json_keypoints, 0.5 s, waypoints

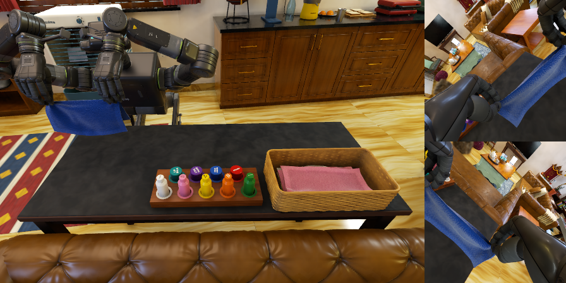R 536 -105 233, 0 0 -100, 99 17 0, 0, tips 13 47 121, 18 58 126, 3 58 126, -13 50 122, -28 52 109. L 538 95 234, 0 0 -100, -98 18 0, 0, tips 17 -45 121, 21 -61 126, 3 -56 125, -13 -51 122, -28 -53 109. Base. Camera 1177 415 572, -77 0 -64, 1 100 -2
{"right": {"points": [536.2, -104.4, 353.4, 526.6, -106.4, 233.4, 546.3, -103.0, 233.4], "thumb": [12.6, 46.8, 121.5], "index": [18.0, 58.3, 126.1], "middle": [2.7, 58.4, 126.3], "ring": [-12.7, 50.3, 121.7], "little": [-28.0, 51.6, 109.5]}, "left": {"points": [537.5, 94.7, 353.7, 527.8, 96.4, 233.7, 547.5, 92.8, 233.7], "thumb": [16.8, -45.1, 121.5], "index": [20.6, -60.5, 126.1], "middle": [3.4, -55.9, 125.0], "ring": [-12.9, -51.2, 121.8], "little": [-27.7, -52.8, 109.5]}, "base": [0.0, 0.0, 0.000]}

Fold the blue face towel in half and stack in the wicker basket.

{"right": {"points": [536.2, -104.4, 353.0, 526.7, -106.4, 233.0, 546.4, -103.1, 233.1], "thumb": [19.4, 70.6, 107.5], "index": [19.8, 36.9, 117.0], "middle": [4.6, 46.8, 120.6], "ring": [-12.7, 51.1, 121.7], "little": [-27.9, 51.6, 109.5]}, "left": {"points": [537.3, 94.7, 352.8, 527.6, 96.4, 232.8, 547.3, 92.8, 232.9], "thumb": [19.4, -69.0, 108.0], "index": [19.7, -38.3, 116.9], "middle": [4.3, -47.0, 120.8], "ring": [-12.9, -52.1, 121.9], "little": [-27.7, -53.2, 109.5]}, "base": [0.0, 0.2, 0.000]}
